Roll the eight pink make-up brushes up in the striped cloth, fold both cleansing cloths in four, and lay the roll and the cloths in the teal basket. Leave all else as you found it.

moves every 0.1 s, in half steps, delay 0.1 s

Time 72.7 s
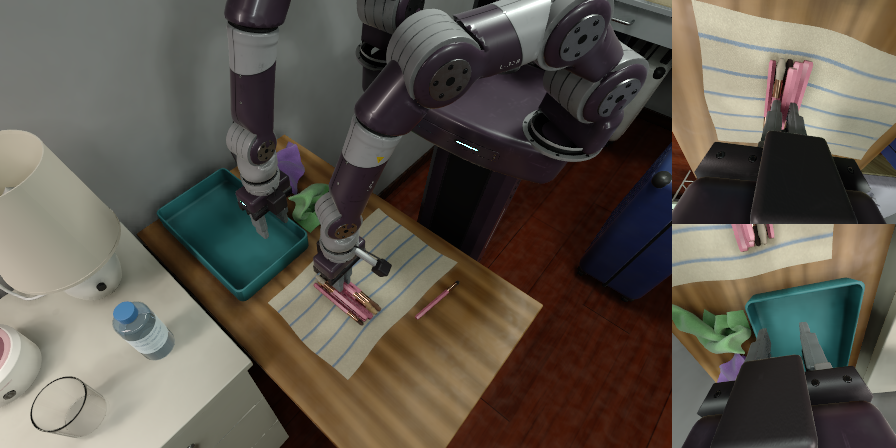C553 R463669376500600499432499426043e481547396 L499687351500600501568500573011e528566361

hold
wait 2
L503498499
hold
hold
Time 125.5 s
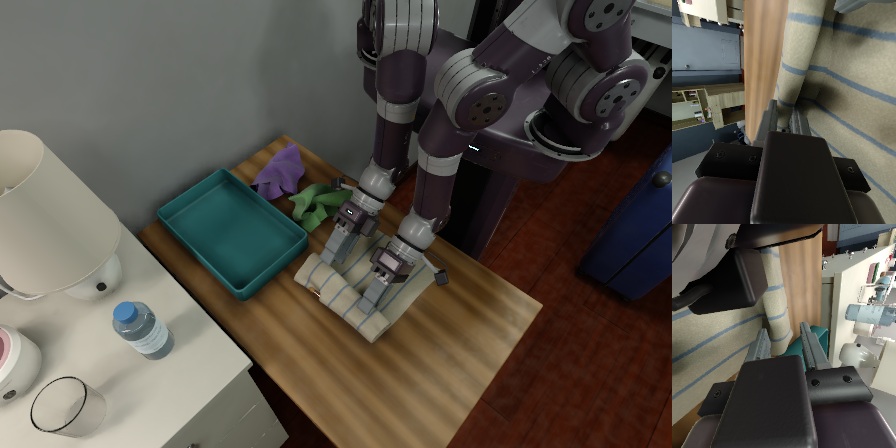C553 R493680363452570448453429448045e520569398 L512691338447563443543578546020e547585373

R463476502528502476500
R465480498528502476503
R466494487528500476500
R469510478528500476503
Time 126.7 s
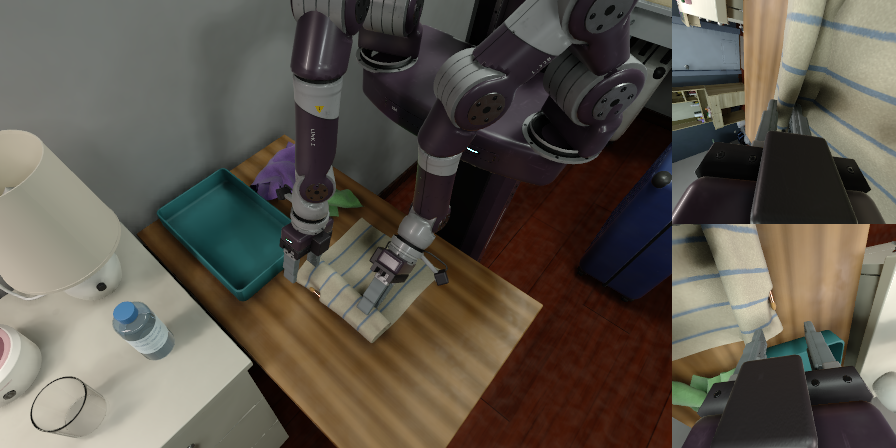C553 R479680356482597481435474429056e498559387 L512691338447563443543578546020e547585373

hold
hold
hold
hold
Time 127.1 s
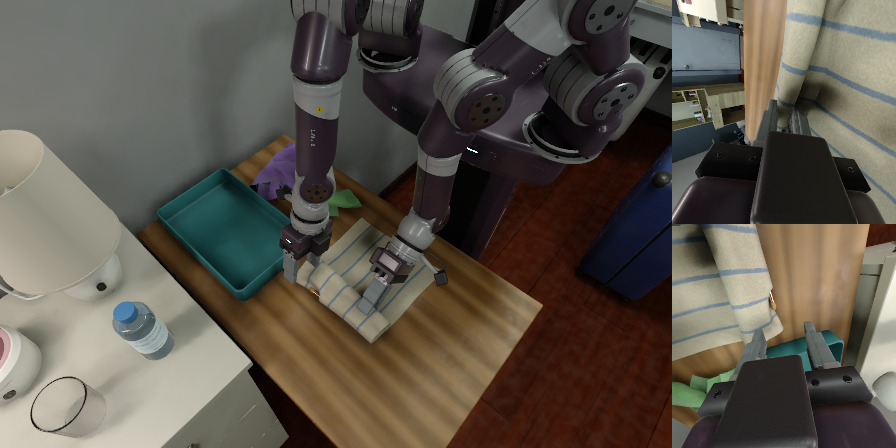C553 R479680355482597481435474429056e498559387 L512691338447563443543578546020e547585373

hold
hold
R500500500500500500503
R490506493507500495500
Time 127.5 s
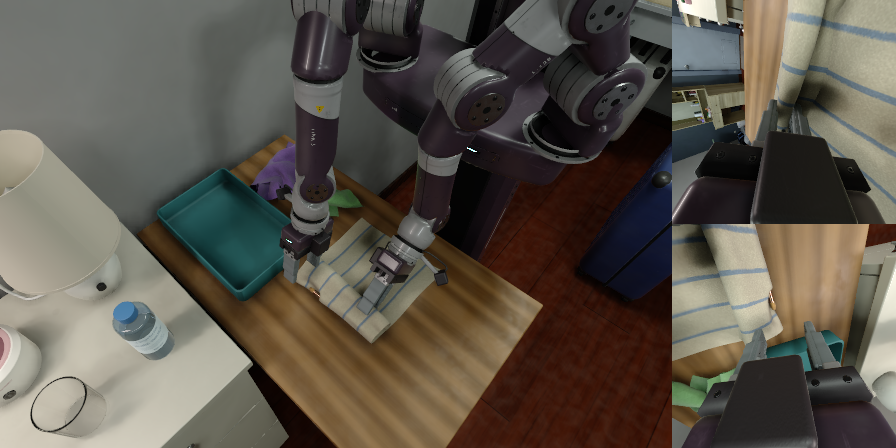C553 R479680355482597481435474429056e498559386 L512691338447563443543578546020e547585373

R480512481516502486500
R478520478520502483500e493556528
R480522477518500482500e503570544
R486512479517500484500
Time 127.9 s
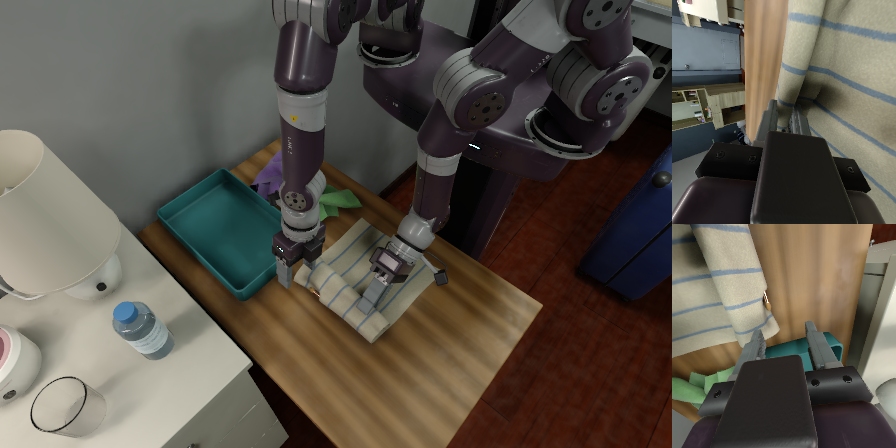C553 R474685352487598488433482428059e492562379 L511691338447563443543578546020e547586373

R496492485516498481500
hold
hold
hold
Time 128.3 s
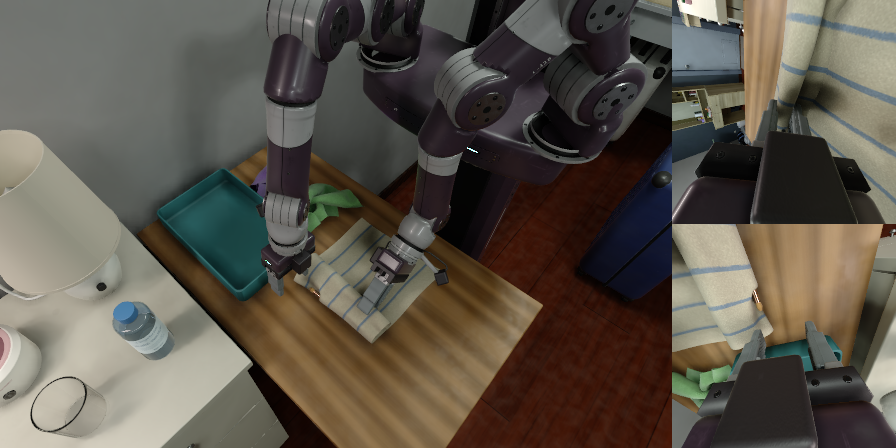C553 R474684350495600495432493427059e490564380 L512691338447563443543578546020e547585373

hold
hold
hold
R503498499
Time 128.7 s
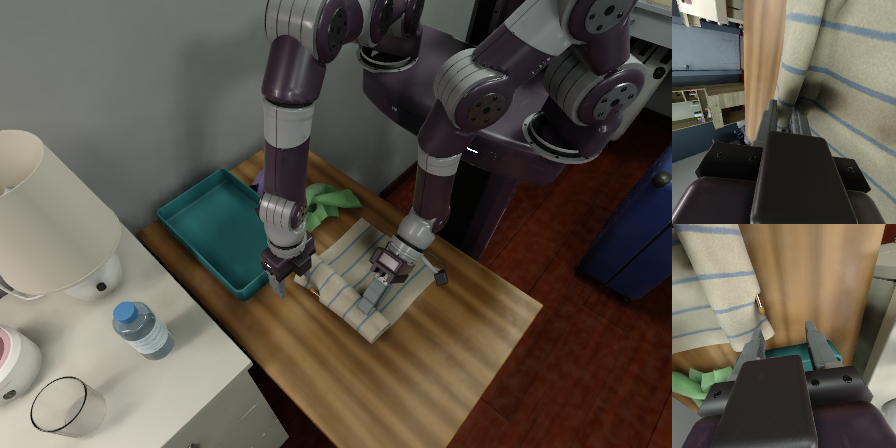C553 R474684350495600495432493427059e490564380 L512691338447563443543578546020e547585373

hold
hold
hold
R501502503500500500497
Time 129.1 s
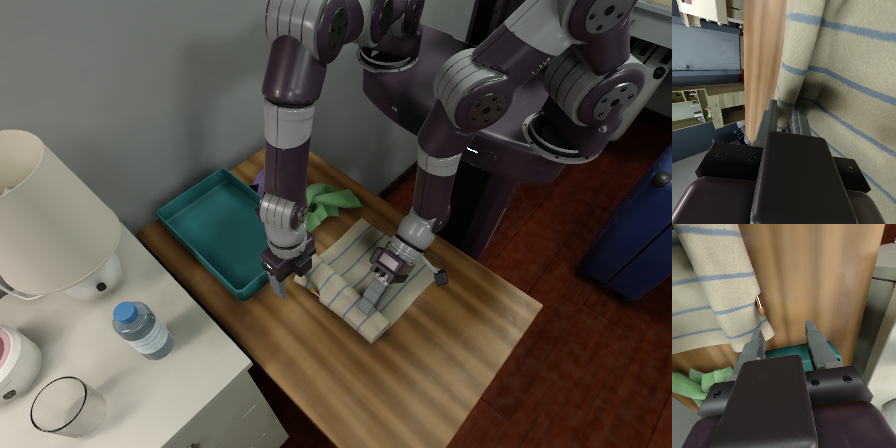C553 R474684350495600495432493427059e491564380 L512691338447563443543578546020e547585373

R501508503501500498500
R503514504504500497497
R503520504504500496500
R502524505504500496497
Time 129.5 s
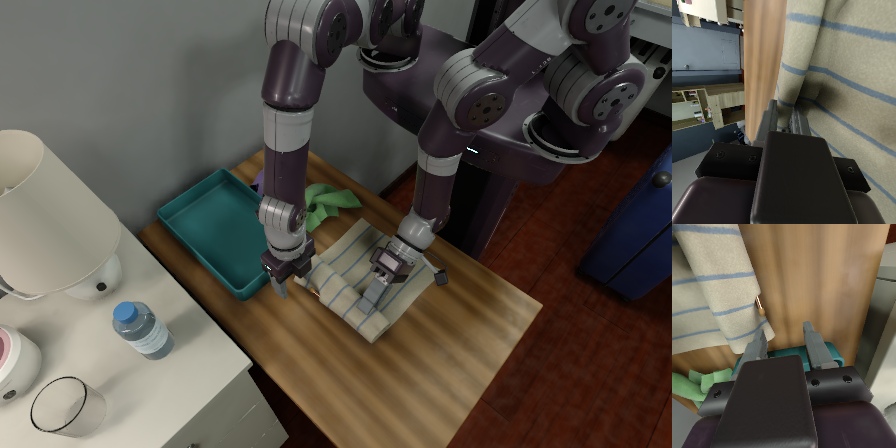C553 R474687350498600497432497426053e490567379 L512691338447563443543578546020e547585373

R503524504504502496500
R504524506504502497497
R505522507
R511516510500500500497
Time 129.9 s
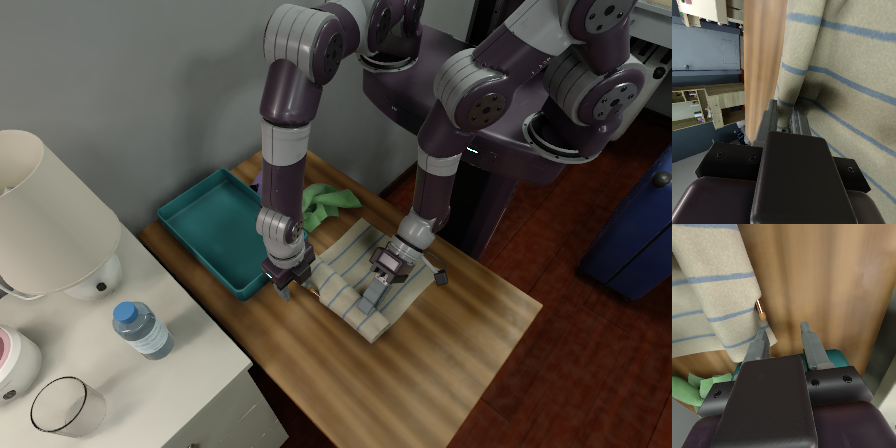C553 R474692351500600500432500427047e489572378 L512691338447563443543578546020e547585373

R515508514
R513502513500500500497
R511502510
R506500505500500500497
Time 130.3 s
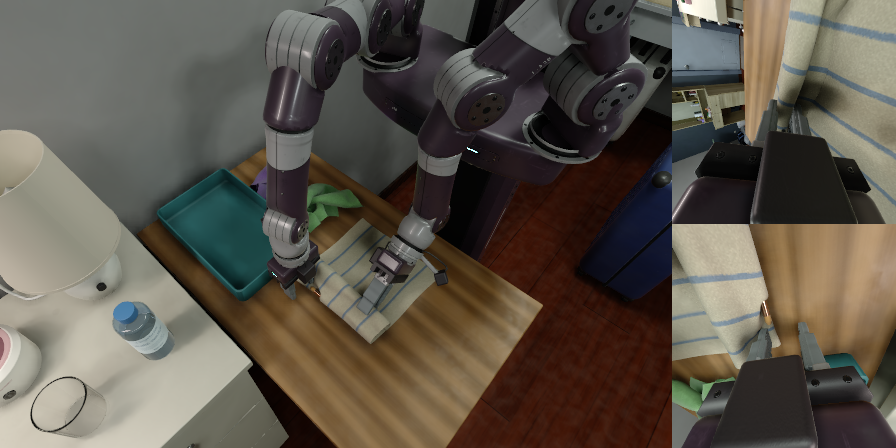C553 R477694353500600500432500427041e489572378 L512691338447563443543578546020e547585373

hold
R502500501499500502497
hold
R502500501500500500497
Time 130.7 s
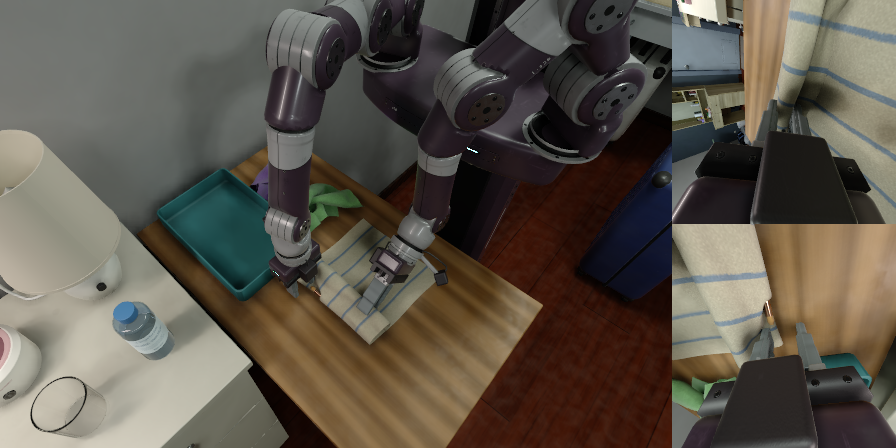C553 R477694354500600500432500427035e490572377 L512691338447563443543578546020e547585373

hold
R500500500500500500497
hold
R502500501499500502497
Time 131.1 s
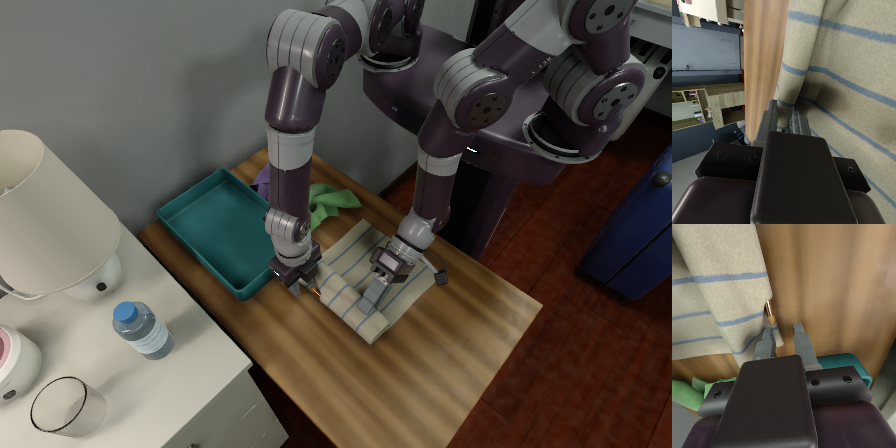C553 R477694354500600500432500427029e490573377 L512691338447563443543578546020e547585373

R502498501
R502496501500498500497
R502498501
R503498499500500500497
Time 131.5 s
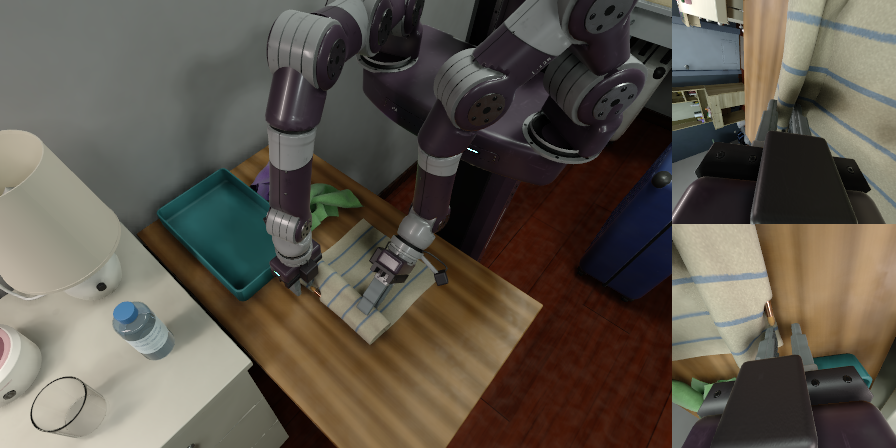C553 R477694354500600500432500426023e490572377 L512691338447563443543578546020e547585373

R505498498
R506498496500500500497
R506500496
R506500496500500500497
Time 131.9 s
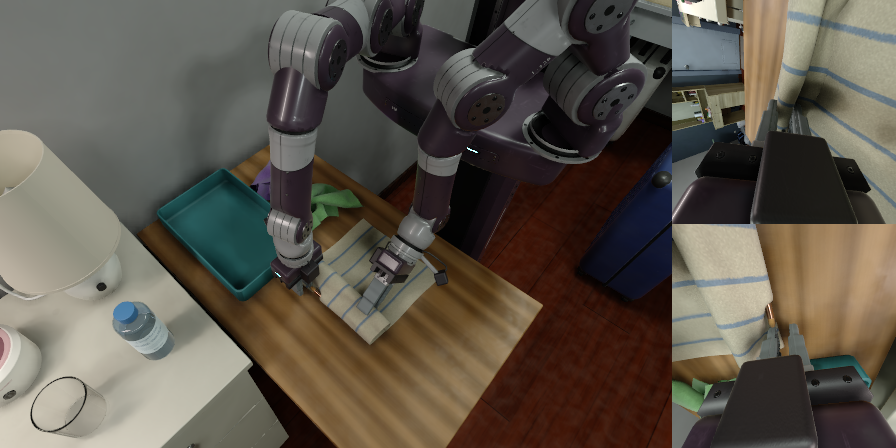C553 R478694353500600500432500427017e491573377 L512691338447563443543578546020e547585373

R506498496
R506498496499500502497
R507498495
R509500496498500499497
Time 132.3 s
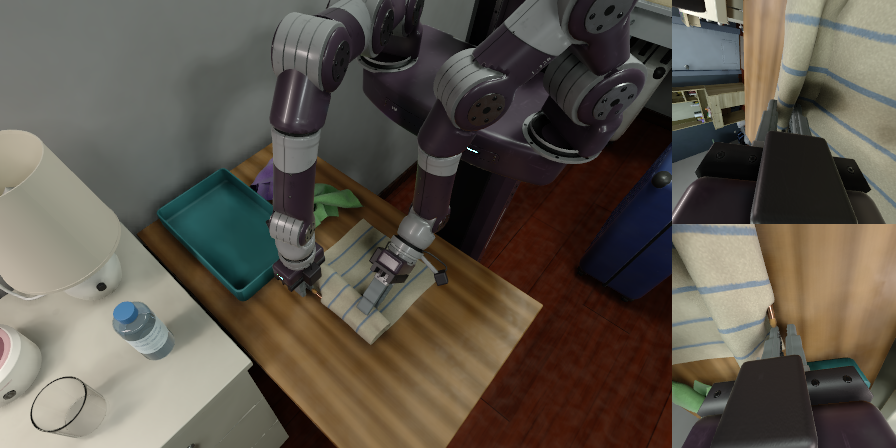C553 R479694352499600500432499426011e492573376 L512691338447563443543578546020e547585373

R509500496
R506498496500500500497
R506498496
hold
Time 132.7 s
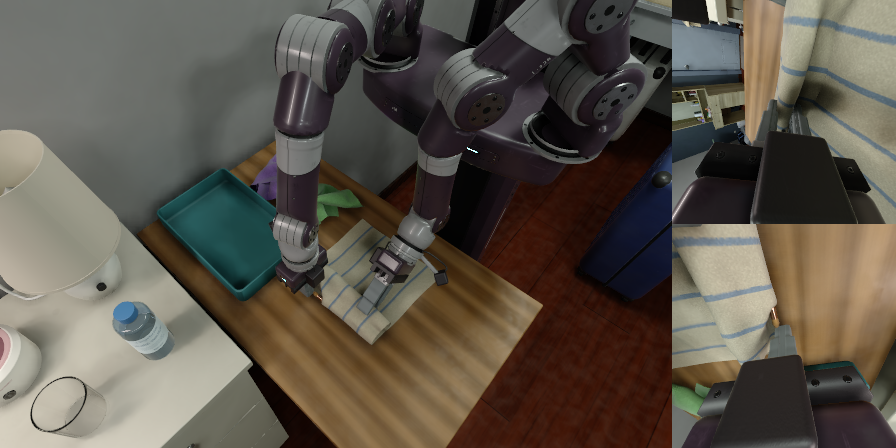C553 R480694351500600500432500427000e493573376 L512691338447563443543578546020e547585373

hold
hold
hold
R502498501
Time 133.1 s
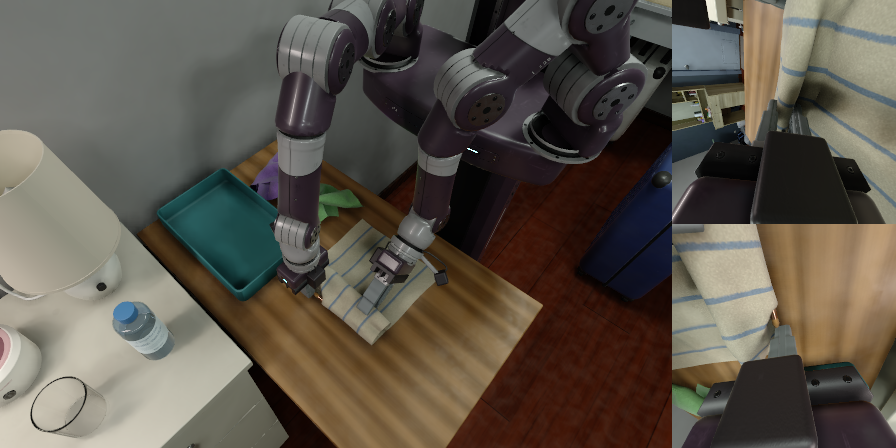C553 R481694350500600500432500427000e493573376 L512691338447563443543578546020e547585373

R500498500
hold
hold
hold
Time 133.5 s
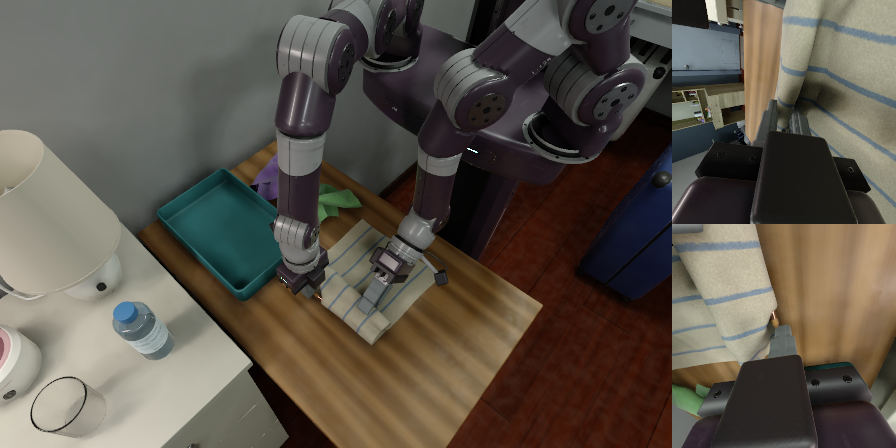C553 R481694350500600500432500427000e493573376 L512691338447563443543578546020e547585373

hold
hold
hold
hold
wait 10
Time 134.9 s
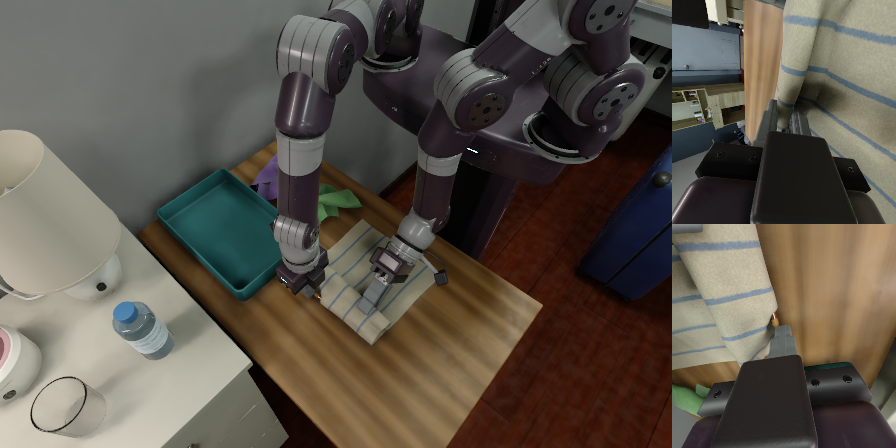C553 R481694350500600500432500427000e493573376 L512691338447563443543578546020e547585373

hold
hold
hold
hold
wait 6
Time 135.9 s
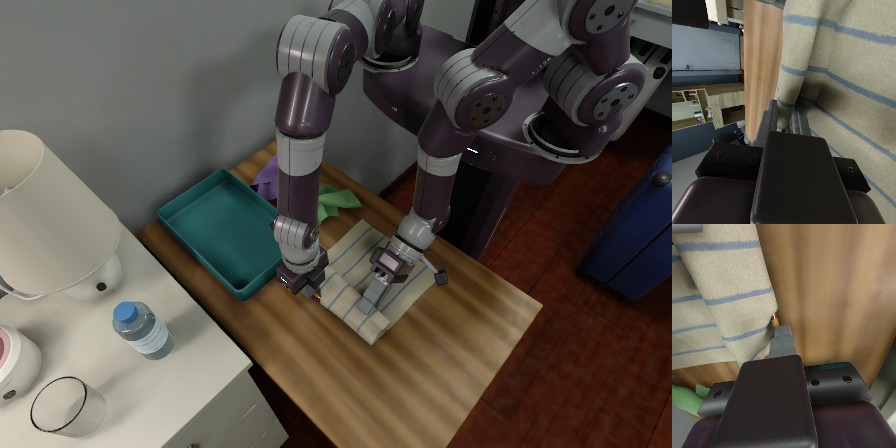C553 R481694350500600500432500427000e493573376 L512691338447563443543578546020e547585373

hold
hold
hold
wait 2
R503498499
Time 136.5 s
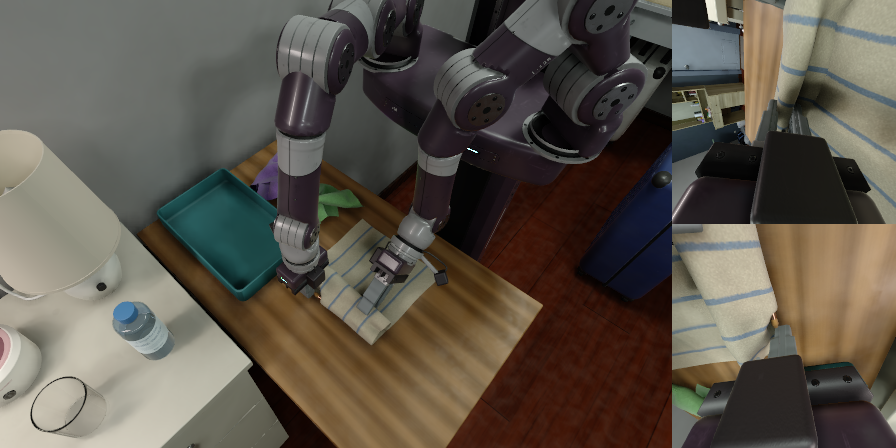C553 R481694350500600500432500427000e493573376 L512691338447563443543578546020e547585373

hold
R505498498
R506500496
R509500496
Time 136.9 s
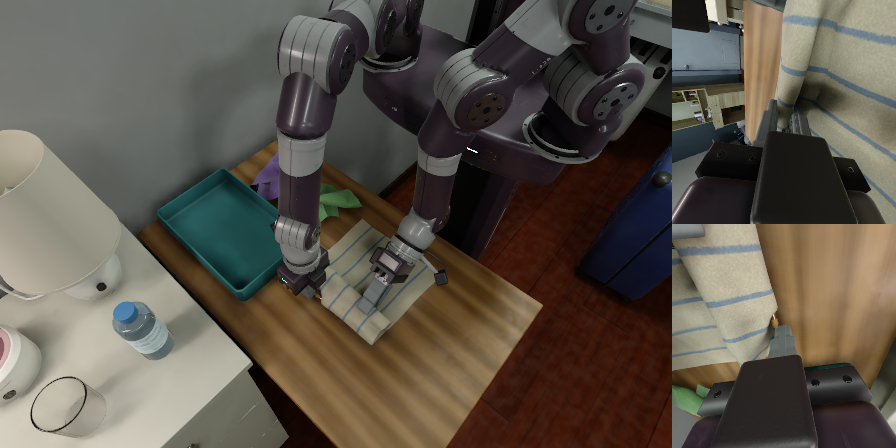C553 R481694350500600500432500427000e493573375 L512691338447563443543578546020e547585373

R508498497
R508498497
R507498495
R507498495
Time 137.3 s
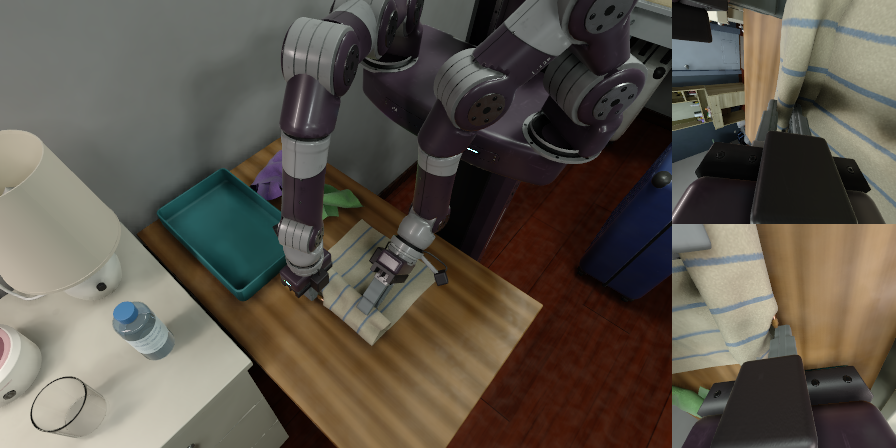C553 R483694348500600500432500427000e495574375 L512691338447563443543578546020e547585373

R508498497
R508500497
R506500496
R506498496
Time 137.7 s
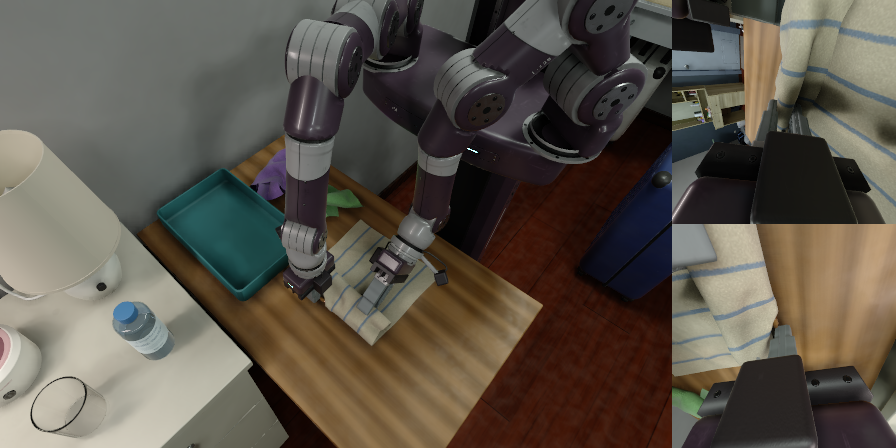C553 R484694347500600500432500427000e496574374 L512691338447563443543578546020e547585373

hold
hold
hold
hold
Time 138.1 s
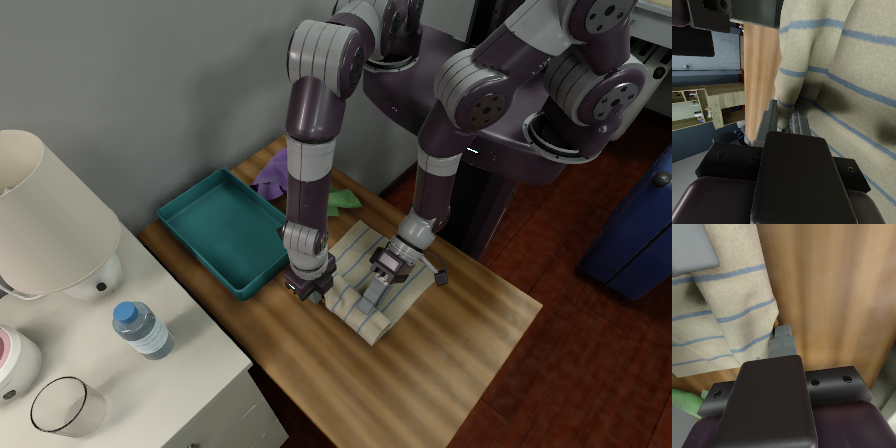C553 R485694347500600500432500427000e496574374 L512691338447563443543578546020e547585373

hold
hold
hold
hold
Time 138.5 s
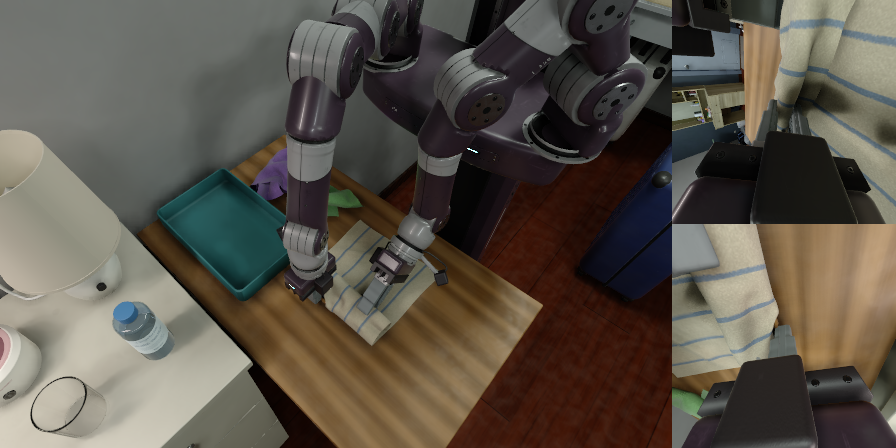C553 R485694347500600500432500427000e496574374 L512691338447563443543578546020e547585373

hold
hold
hold
hold
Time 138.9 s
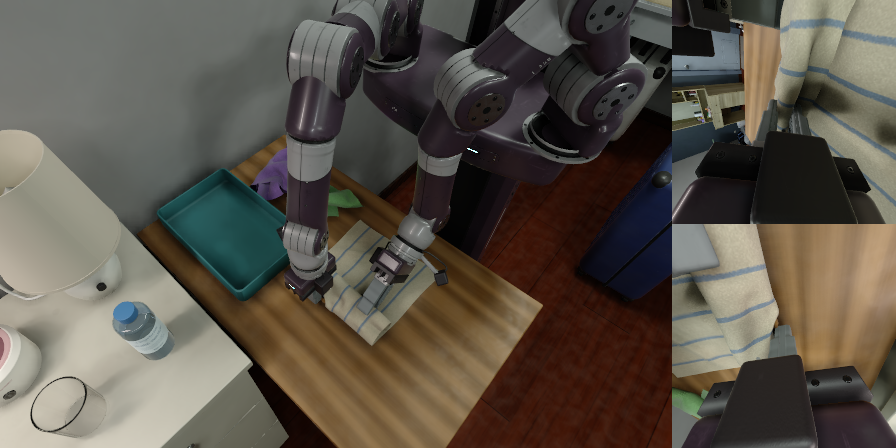C553 R485694347500600500432500427000e496574374 L512691338447563443543578546020e547585373

hold
hold
hold
hold
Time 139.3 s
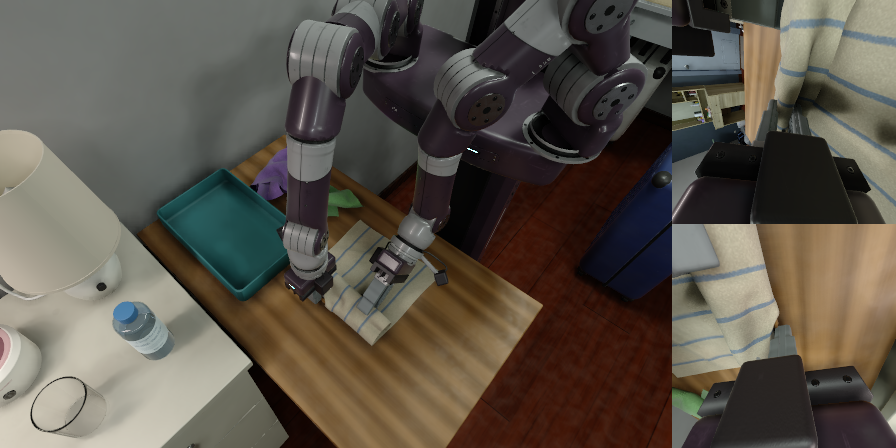C553 R485694347500600500432500427000e496574374 L512691338447563443543578546020e547585373

hold
hold
hold
hold
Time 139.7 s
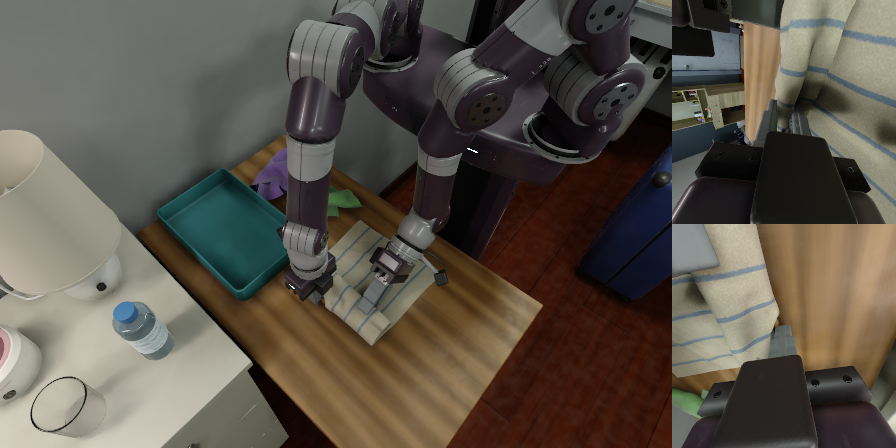C553 R485694347500600500432500427000e496574374 L512691338447563443543578546020e547585373

hold
hold
hold
hold
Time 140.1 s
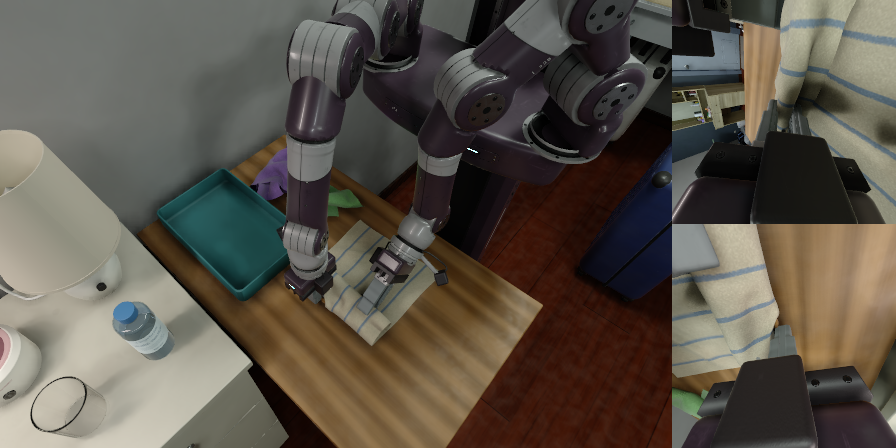C553 R485694347500600500432500427000e496574374 L512691338447563443543578546020e547585373

hold
hold
hold
hold
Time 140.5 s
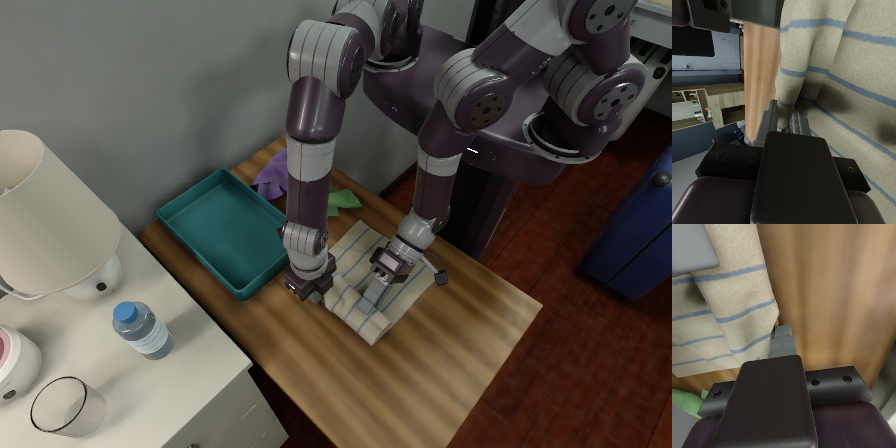C553 R485694347500600500432500427000e496574374 L512691338447563443543578546020e547585373

hold
hold
hold
hold
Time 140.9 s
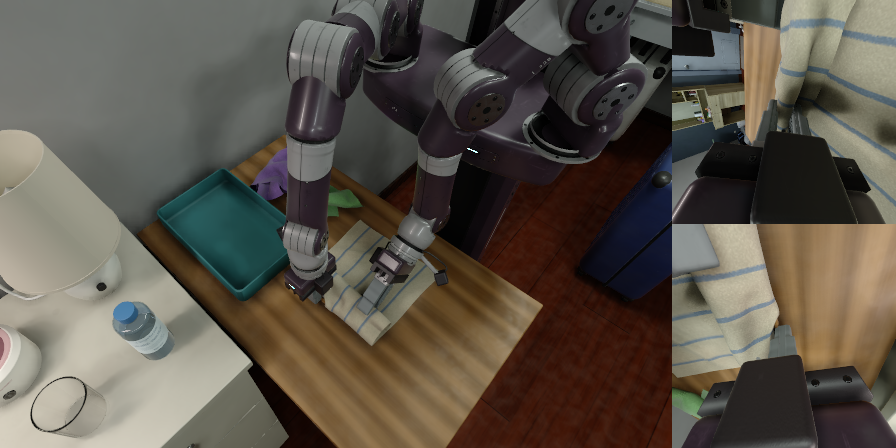C553 R485694347500600500432500427000e496574374 L512691338447563443543578546020e547585373

hold
hold
hold
hold
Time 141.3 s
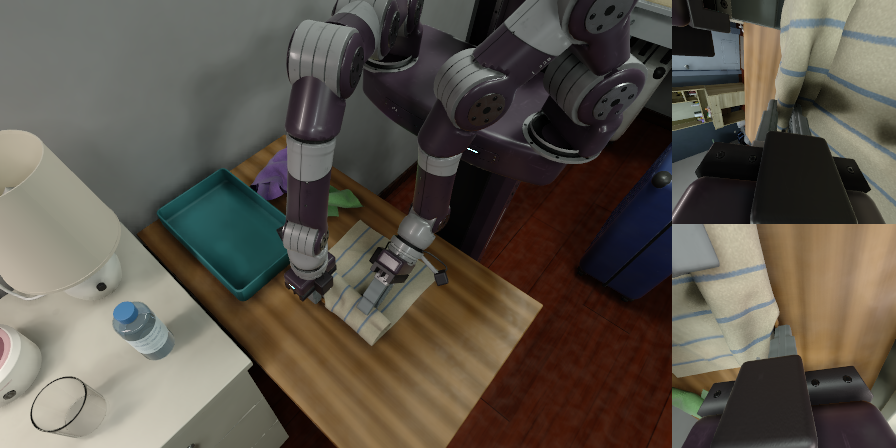C553 R485694347500600500432500427000e496574374 L512691338447563443543578546020e547585373

hold
hold
hold
R498498499
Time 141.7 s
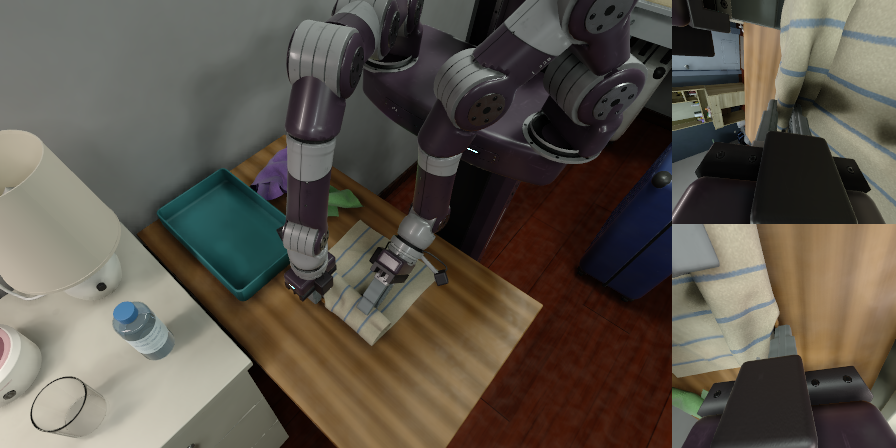C553 R485694347500600500432500427000e496574374 L512691338447563443543578546020e547585373

R494498495
R488498492501500498500
R482496491
R478494491
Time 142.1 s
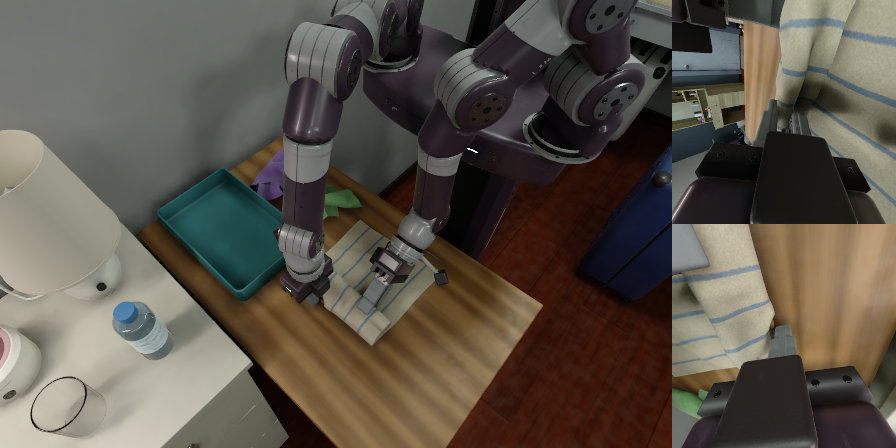C553 R482694345501600500432501426000e494575375 L512691338447563443543578546020e547585373

R479492494
R479490498
R478492500
R482494500
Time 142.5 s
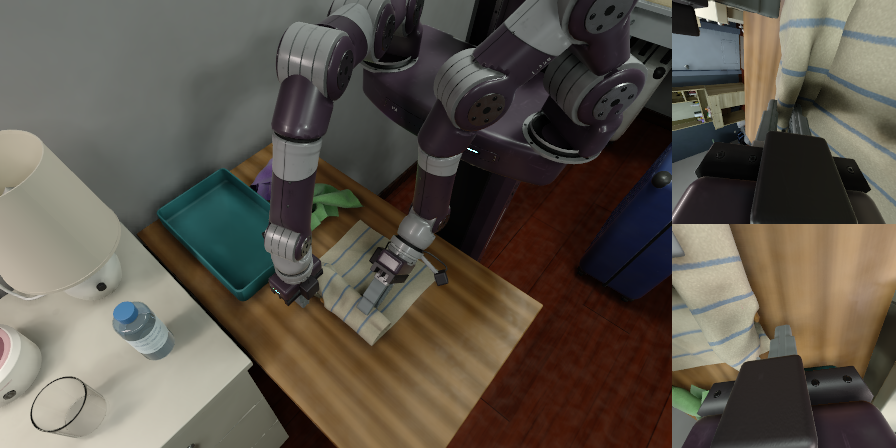C553 R477693344501600500432500427000e492575376 L512691338447563443543578546020e547585373

R488496501
hold
hold
hold
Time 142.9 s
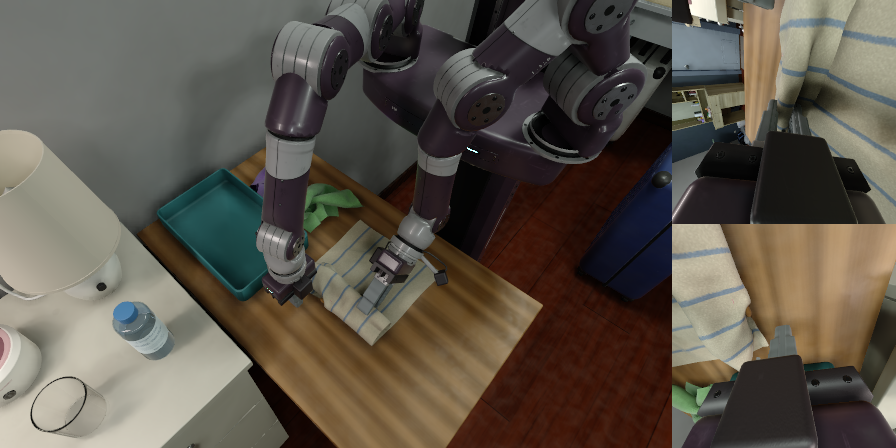C553 R475692344501600500432500427000e491575376 L512691338447563443543578546020e547585373

hold
hold
hold
hold
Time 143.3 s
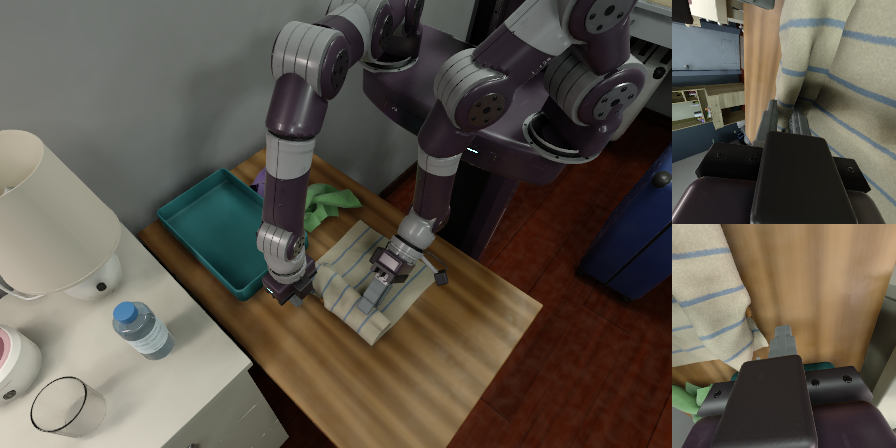C553 R475692344501600500432500427000e491575376 L512691338447563443543578546020e547585373

hold
R502496501500494500500
R502494501500486500507
R502494501500476500500
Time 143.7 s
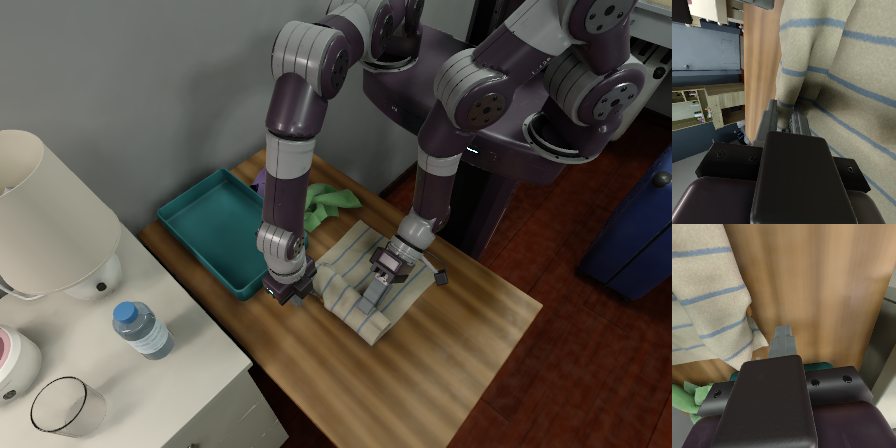C553 R475692344501600500436500423000e491575376 L512691338447563443543578546020e547585373

R502494501500468500509
R502492501500466500500
R502492501500466500510
R502492501500464500500
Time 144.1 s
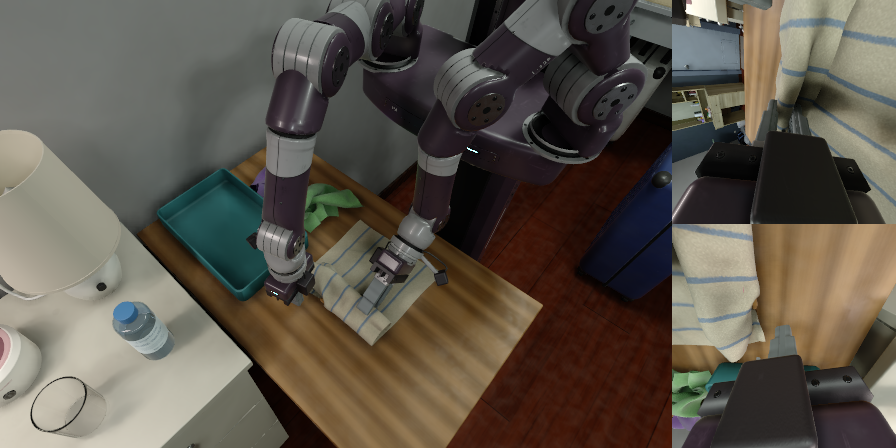C553 R475691344500600500456501410010e491574376 L512691338447563443543578546020e547585373

R504492502500464500504
R504492502500466500500
R502492501500466500503
R502492501498464499500
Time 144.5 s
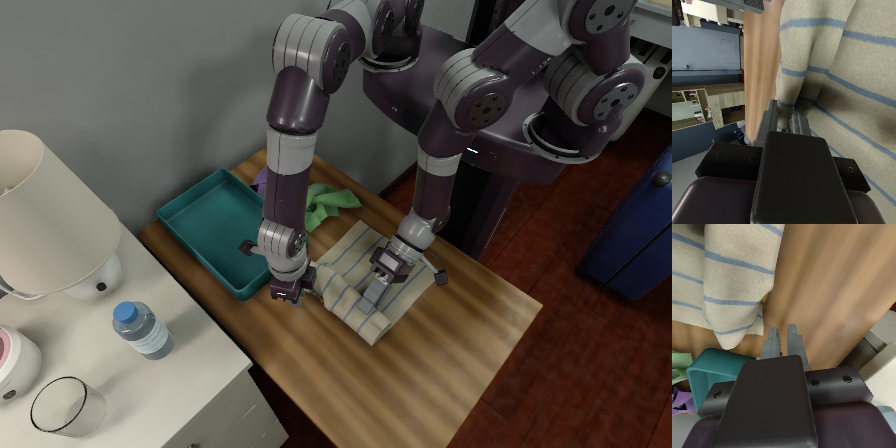C553 R476690344500600501482501402017e491573376 L512691338447563443543578546020e547585373

R502492501497464501503
R502492501499466502500
R503494504500466500500
R503496504500464500500
